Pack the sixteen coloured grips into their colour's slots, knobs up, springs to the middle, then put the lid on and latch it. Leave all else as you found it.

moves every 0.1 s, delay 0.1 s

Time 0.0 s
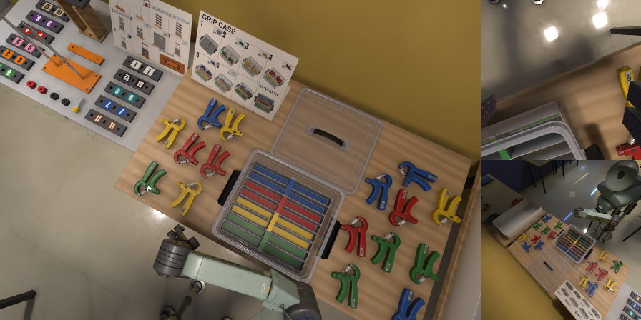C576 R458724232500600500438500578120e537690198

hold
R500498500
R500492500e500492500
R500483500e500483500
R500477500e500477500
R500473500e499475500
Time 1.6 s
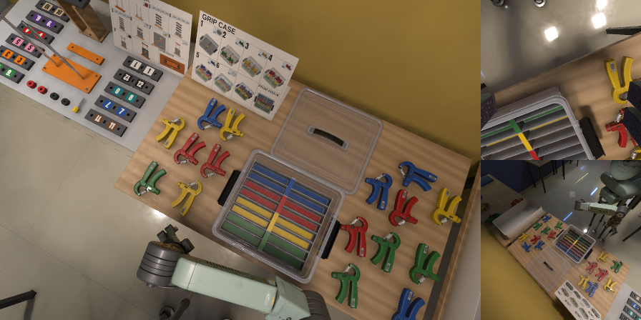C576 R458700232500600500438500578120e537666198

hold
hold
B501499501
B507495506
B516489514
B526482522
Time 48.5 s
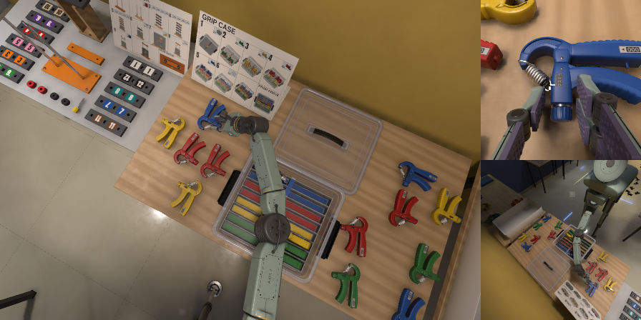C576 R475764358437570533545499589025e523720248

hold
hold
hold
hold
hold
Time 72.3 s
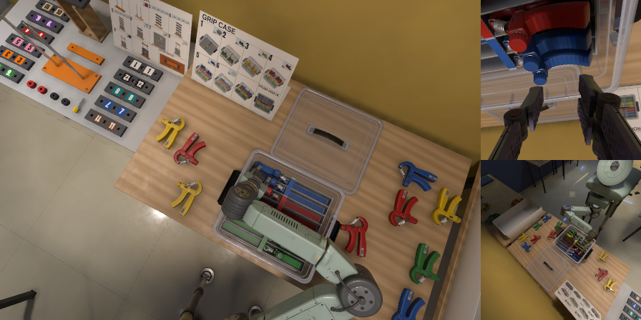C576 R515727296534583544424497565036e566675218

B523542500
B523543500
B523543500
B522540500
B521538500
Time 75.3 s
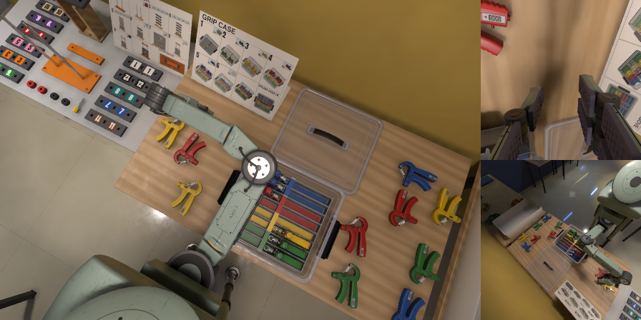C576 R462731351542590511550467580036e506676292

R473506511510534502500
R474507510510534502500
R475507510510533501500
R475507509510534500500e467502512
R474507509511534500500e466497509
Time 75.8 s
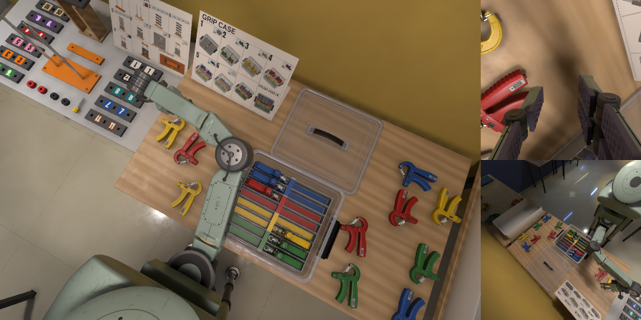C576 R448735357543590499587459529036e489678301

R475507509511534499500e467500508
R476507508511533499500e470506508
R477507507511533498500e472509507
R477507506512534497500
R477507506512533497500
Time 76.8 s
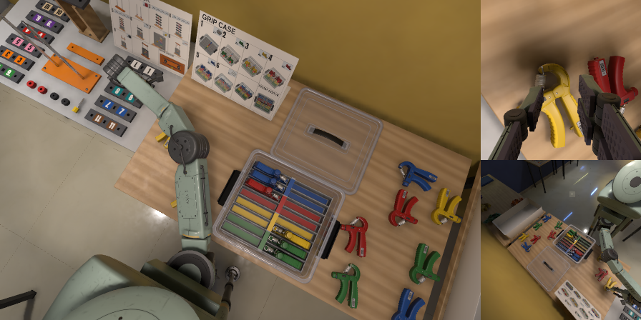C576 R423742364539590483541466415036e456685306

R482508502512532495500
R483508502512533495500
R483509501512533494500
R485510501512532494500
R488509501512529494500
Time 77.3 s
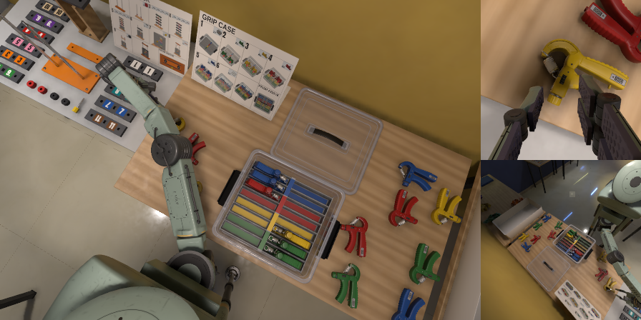C576 R414747365537591479481485403036e444690305

R492508500509522495500
R495507500506514496500
R497505500503507498500
R499502500
hold
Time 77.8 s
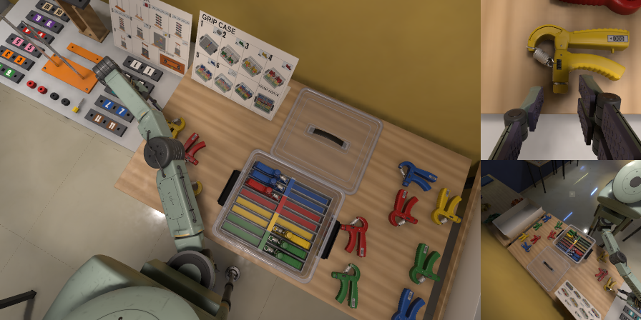C576 R410750365537591479453499412036e440693304

hold
R502510499
R505521498
R506529497500500500500
R505528497
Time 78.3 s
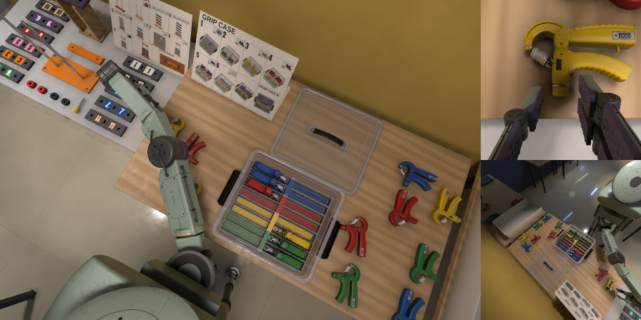C576 R412757364537591479453499412036e444695306

R504523497
R503515498
R502507500
R501502500
hold
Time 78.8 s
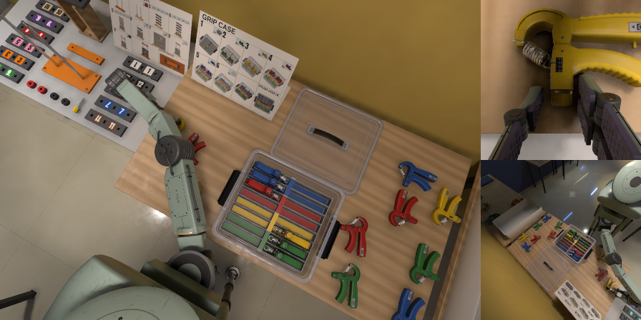C576 R414765363537591479453499412036e447697306

R500500500500500500477
hold
hold
hold
hold
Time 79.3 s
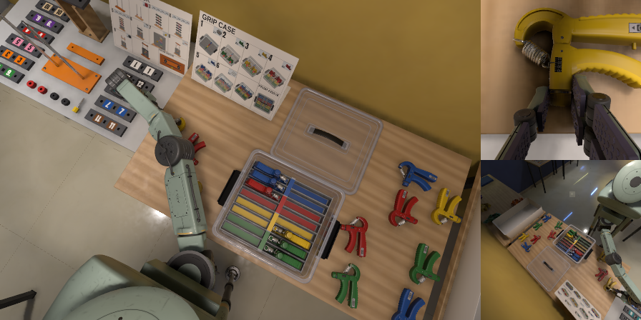C576 R414765363537591479453499412023e447697306

hold
hold
hold
hold
hold
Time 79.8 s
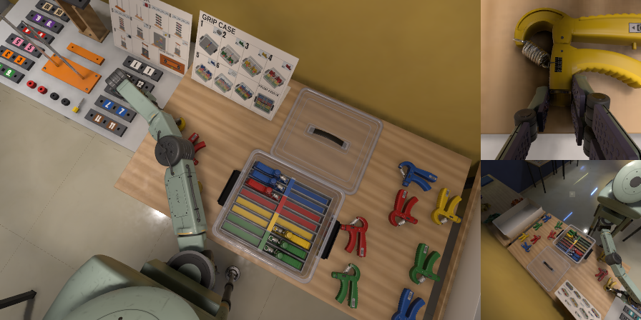C576 R414765363537591479453499412022e447697307

R500487499499498501500
R500473498498495502500
R501458492493488508500
R501452485486481513500
R502454479483477517500
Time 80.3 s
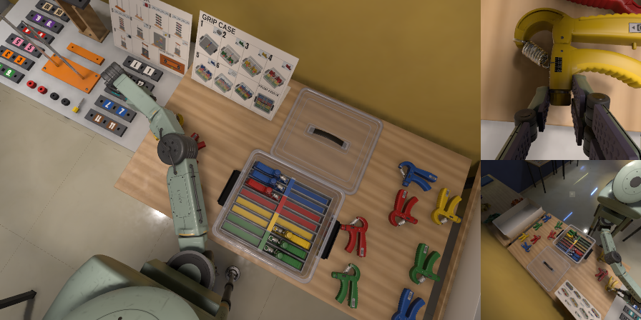C576 R414749360531592476470486406022e454688306

R502460475483476520500
R504465473484476522500
R504469473484476523500
R505472472485476524500e532493497
R505474472486477525500e531492495
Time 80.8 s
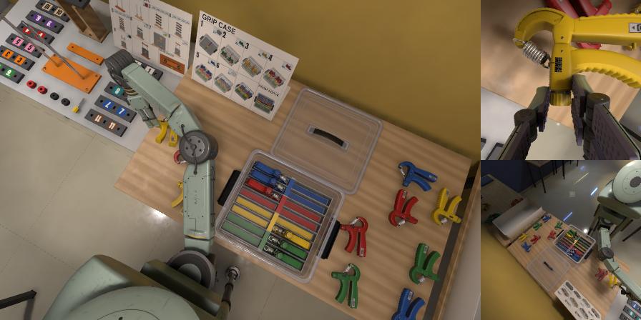C576 R415731346508591460524459412022e472682305

R506475473487478526500
R507475474488478527500
R508475474489479529500e532504494
R509476475489481530500e531506493
R510476476490483531500e531513494
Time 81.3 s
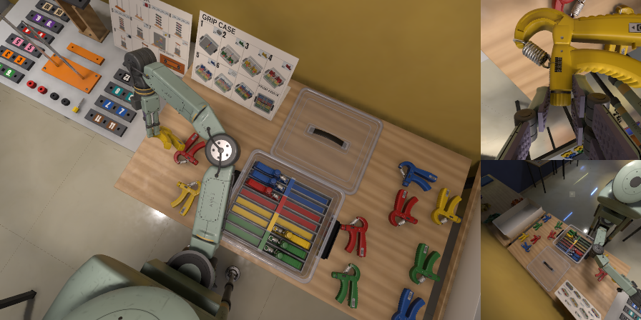C576 R419718332483579441573471439022e489682302

R511477477490485532500e531515493
R511477477488489532500e530519493
R511479479486493530500e528527493
R509486485486498523500
R506494492488501514500
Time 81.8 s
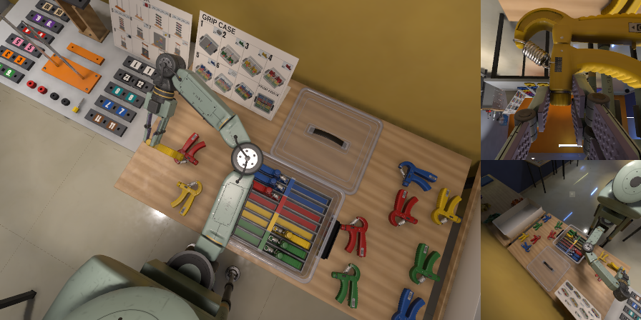C576 R425707321459550424589504455022e505693298

R502497496
R500499499497500502500
hold
hold
hold
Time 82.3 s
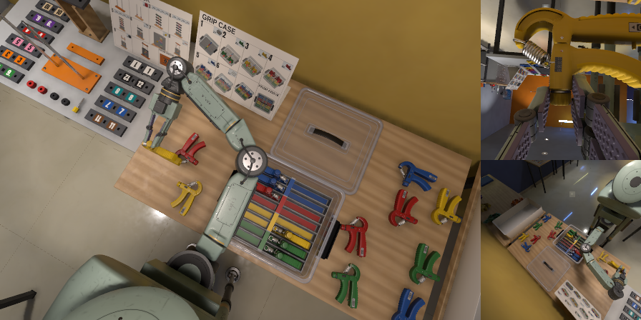C576 R425707320456542421588507454022e506697298

B500498500
B500495500
B500492500
B500489500
B500486500
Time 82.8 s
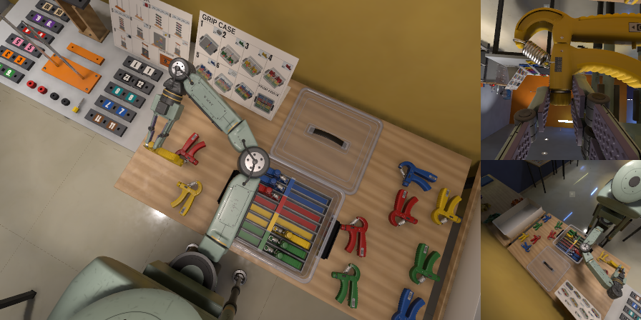C576 R428707319456542421588507454022e509697296

B500483500
B500480500
B500477500
B500474500
B500471500
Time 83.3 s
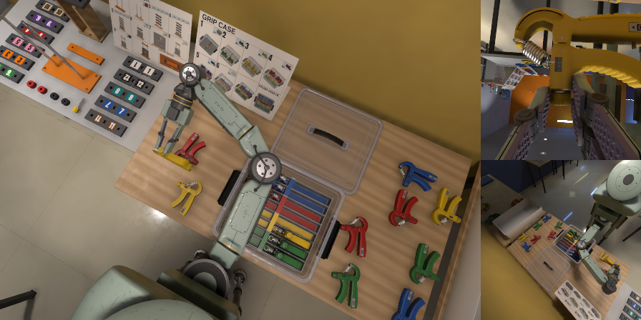C576 R438707313456542421588507454022e519697291

B499469500
B499467500
B500465500
B500462500
B500461500
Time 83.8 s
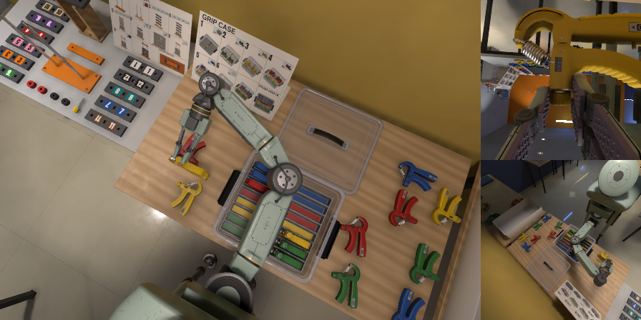C576 R454707305456542421588507454022e535697282

B500459500
B500457500
B500456500
B500456500
B500454500
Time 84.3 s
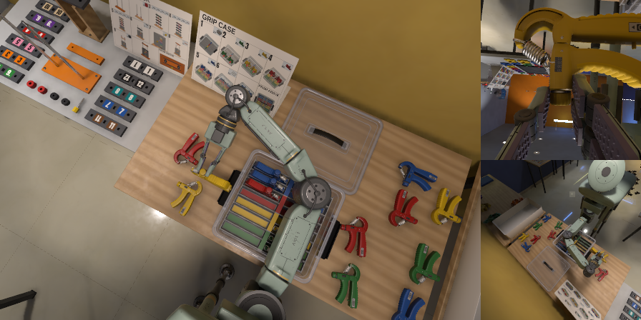C576 R474707294455542421588507454022e555697272

B500454500
B500454500
B499454500
B499454500
R501499499 B500455500
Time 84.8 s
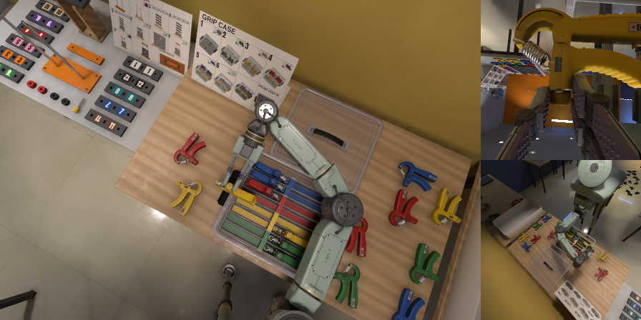C576 R496707282455542421588507454022e577697260

B500456500
B500456500
B500458500
B500459500
B500460500
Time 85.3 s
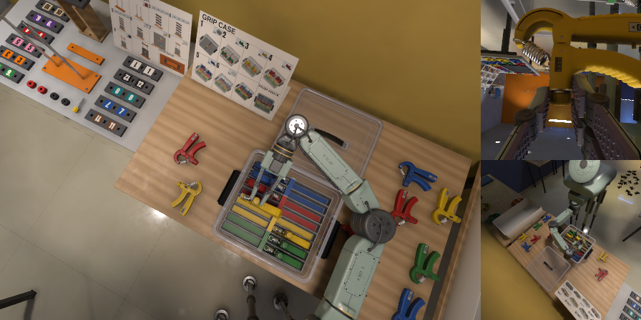C576 R517707271455542421588507454022e598697249

B500462500
B500464500
B499466500
B499467500
B500471500
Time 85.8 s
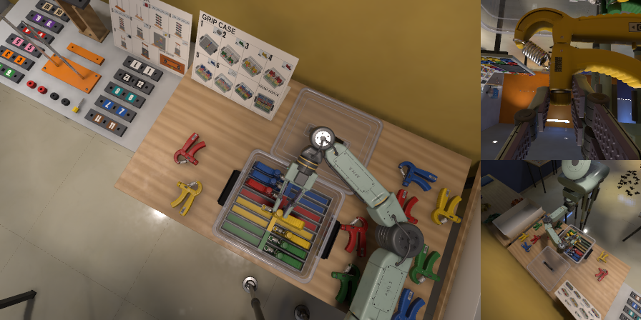C576 R533707262455542421588507454022e614697240

B500474500
B500476500
B500478500
B500481500
B500485500
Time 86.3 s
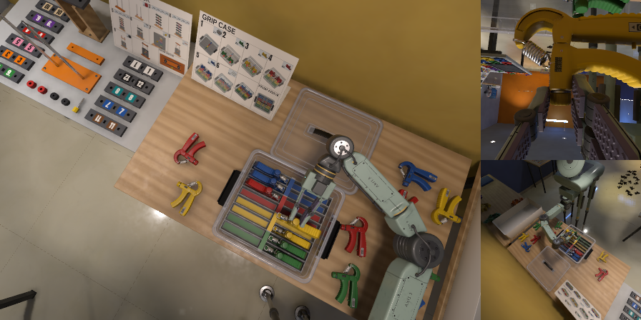C576 R545707256455542421588507454022e625697234

B500488500
B500491500
B500494500
hold
hold
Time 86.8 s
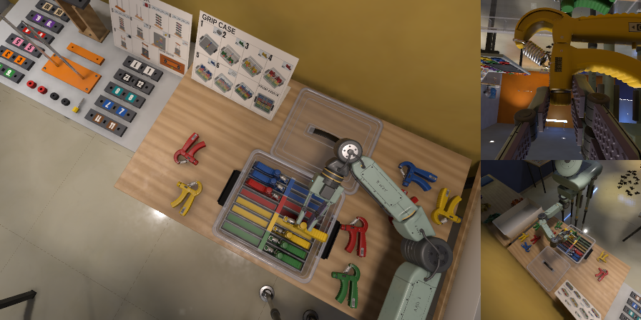C576 R548707254455542421588507454022e629697232

hold
hold
hold
R500512500
R501526500
R501539499
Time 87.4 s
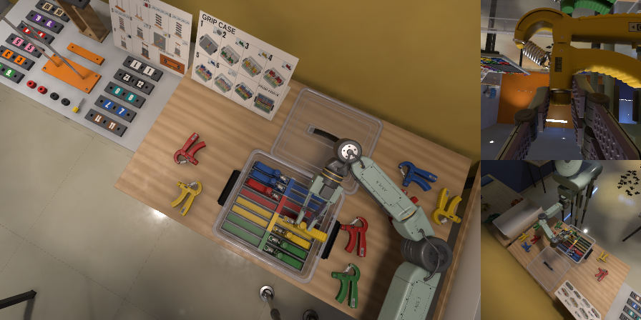C576 R548710254456542421588507454022e630700232

R501545499
R501549499
R501546500
R500543500
R500536501
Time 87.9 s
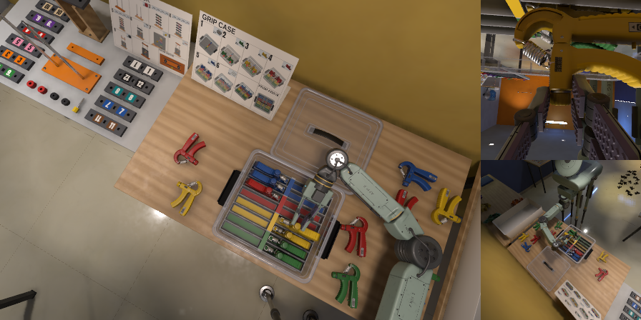C576 R548734254455542421588507454022e631712231

R500527500
R500519500
R500509500
R500503500500500500514
hold
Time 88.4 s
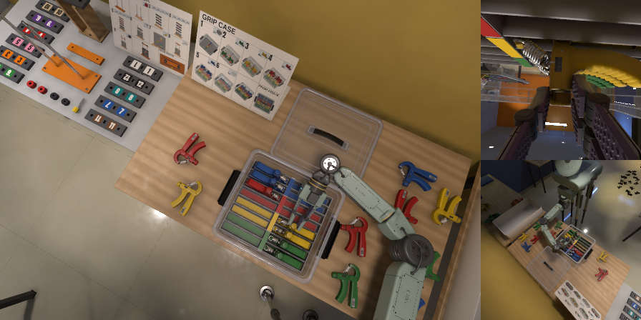C576 R548745254455542421588507454022e631717231

hold
hold
hold
hold
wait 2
R500487500
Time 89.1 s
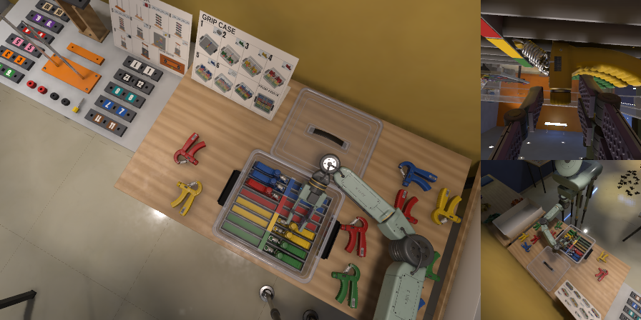C576 R548745254455542421588507454036e631717231

R503474500501500499500
R515465498507497495500
R529464496514494490540
R542469494520492487500e522439483
R552479492524491486500e526424471
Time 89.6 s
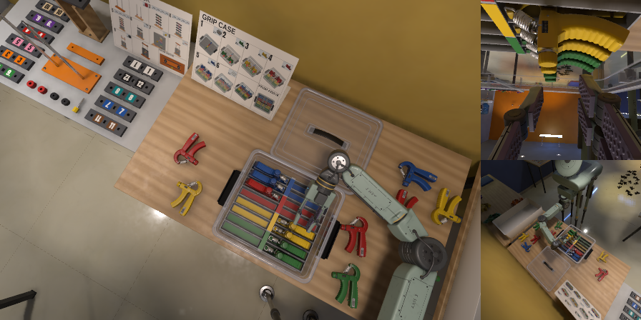C576 R557730253464557426591504459040e637698227

R558488490526491487500e531435461
R560496488527490488500e535456454
R560505487527490490500e539473448
R556513487527491492500
R553521485526491494500
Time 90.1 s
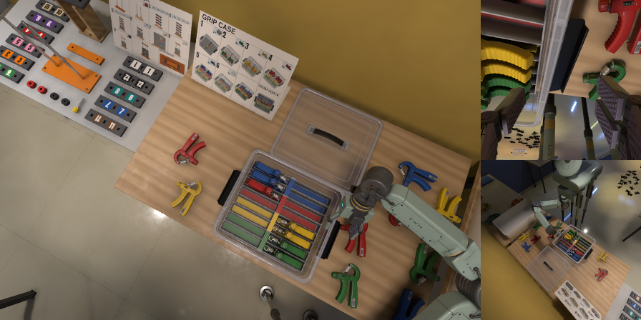C576 R587728247490591460597500476076e657676202

R550529484526491495500
R545537484522492497500
R537539486517493498500
R523534491510495499500
R511526495
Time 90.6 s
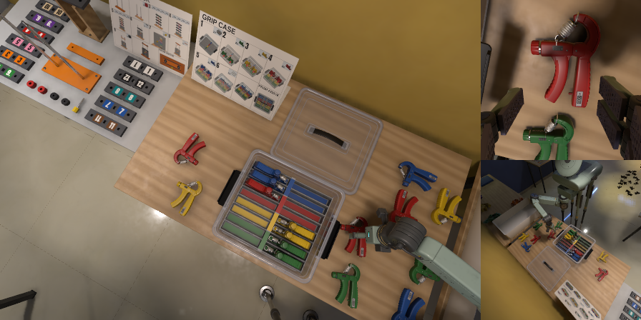C576 R611746239500600498600500490076e672684173

R504515498500499500500
hold
hold
hold
hold
R500511500
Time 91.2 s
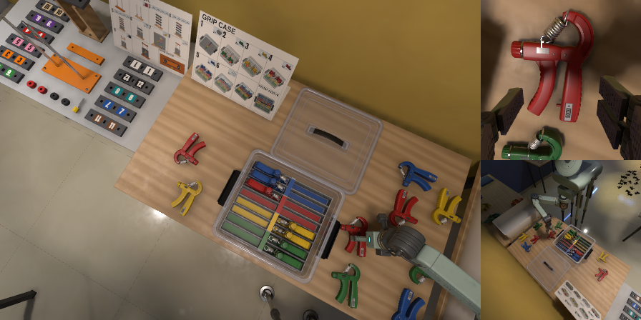C576 R613751238500600499600500492076e673686172

R500522499
R500529499
R500528500
R500523500
R500515500
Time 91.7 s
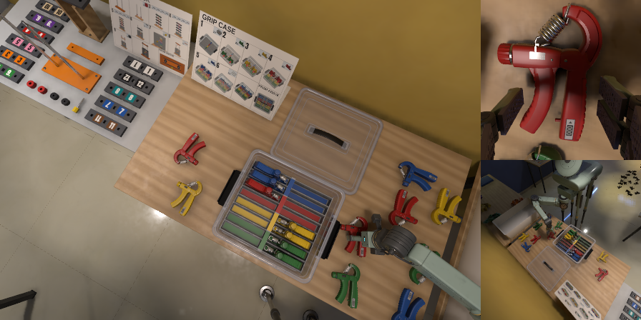C576 R613763238499600498600500492076e674691173

R500508499
hold
hold
R500499500500500499471
hold
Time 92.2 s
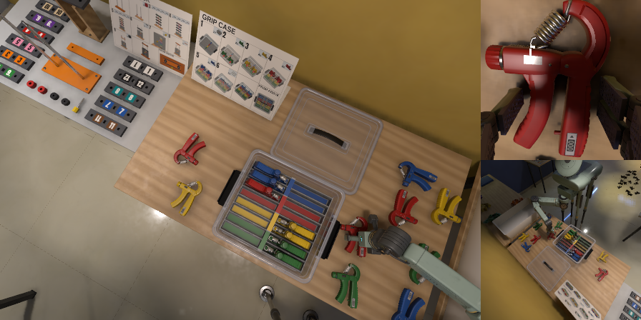C576 R613766238500600499600500492076e674692174

R500500500500500500500
hold
hold
hold
hold
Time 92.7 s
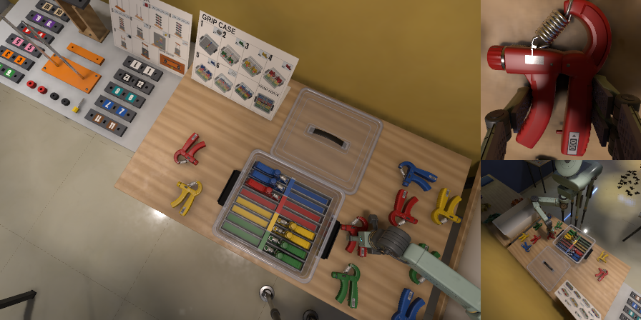C576 R613766238500600499600500492059e674692174

hold
hold
hold
R500489503e500498500
R501479506501498499500e499494501
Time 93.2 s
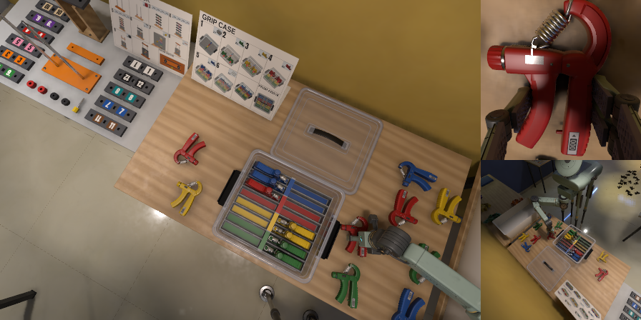C576 R613766238500600499600500492059e674692174

R503478509504486497500e499491499
R504484510507474496500
R504488511507469494500
R503490511506467493500
R502492510505466493500
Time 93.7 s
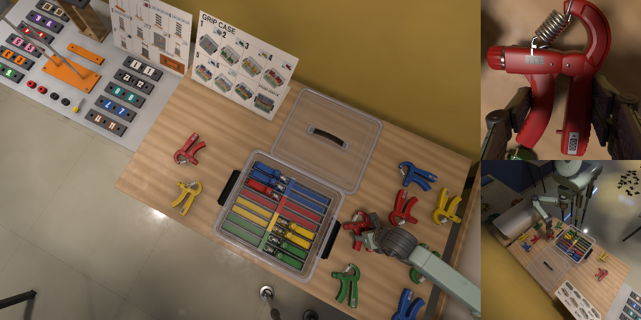C576 R614756243506599509595492529059e673688173

R503494509504465492500
R503495509503465491500
R502495509502466492500
R501496508500465492500
R502498507499465491500
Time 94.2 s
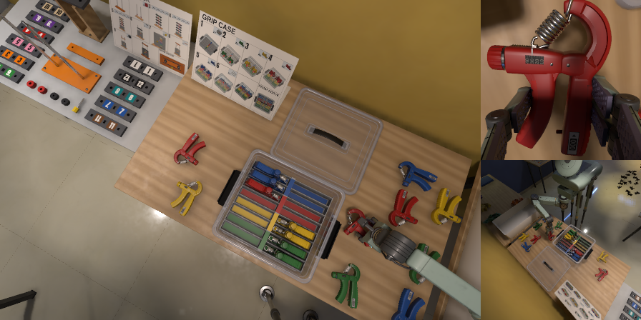C576 R616753248511597520557477579059e673687173

R502499506498466491500
R501500505498465491500
R501501504497465492500
R501502504496466492500
R501502504495467493500
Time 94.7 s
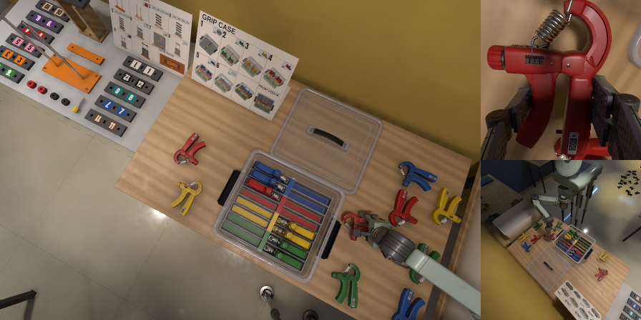C576 R616754251512596523494477597059e673685174

R500503503494466493500
R500504502494466494500
R500505502493465494500
R500506501492465495500
R500506501492466496500
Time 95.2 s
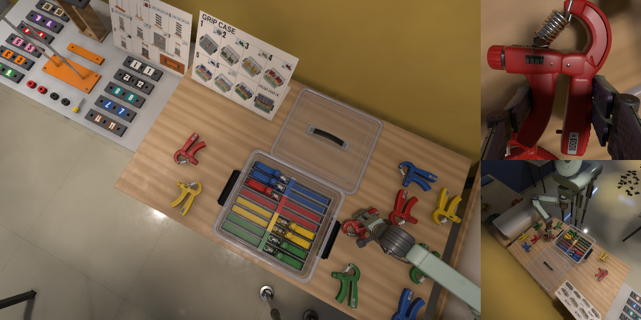C576 R616756252510598519435492576059e672685176

R499506500492466498500e501509505
R499506500492467499500
R499507500492468500500
R500507500492469500500
R499506499493473501500
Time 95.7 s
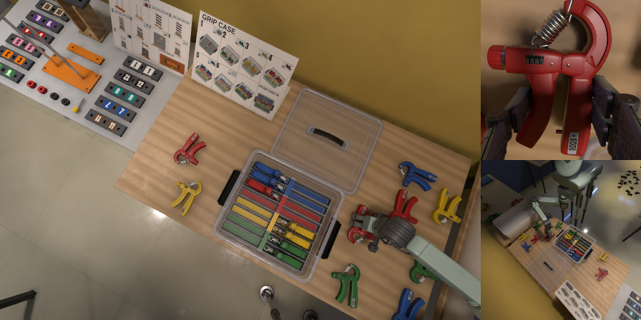C576 R616760252504600509403502524059e672690179

R499505500494477502500
R500505500496483501500
R500507500497488501500
R500509499499493501500
R500510500
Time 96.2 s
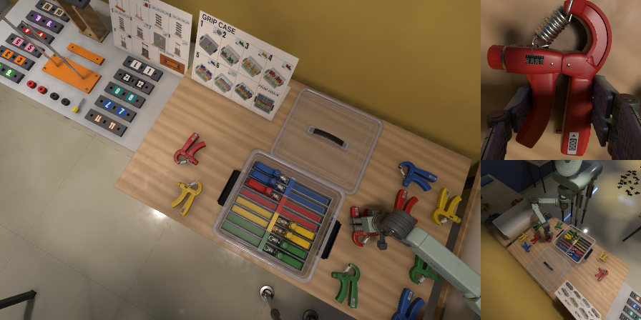C576 R616764252500600501400500490059e672693181

R500506500
R500502500500500499517
hold
R500500500
hold
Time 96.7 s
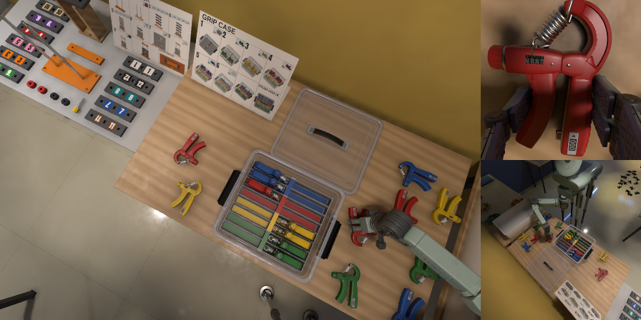C576 R616766252500600501401500489068e672694182

hold
hold
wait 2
R500487500
R501473500498500501500
R502459499489500506500
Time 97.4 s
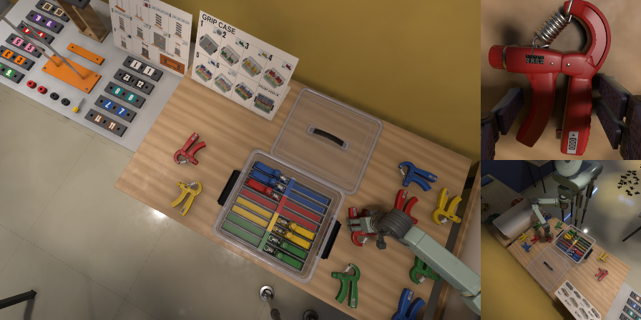C576 R616762252500600501401501489076e672691181

R504452499479501511460
R507455499474505513500
R510461499471511514500
R512471499472518512500
R514479499474523508500e492494513
